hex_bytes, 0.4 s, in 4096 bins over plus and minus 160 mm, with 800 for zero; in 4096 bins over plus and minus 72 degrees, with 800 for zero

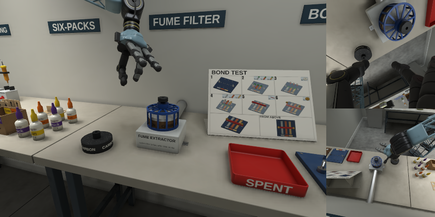R -122 85 631, -1 91 -42, 68 -30 -67, 58, tips 0 -42 176, 30 124 158, 0 39 178, -30 123 158. Camera 334, 0 31 95, 100 0 0

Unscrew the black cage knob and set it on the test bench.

A039F689D933844C4C9EC800800800800800800800800800800800800
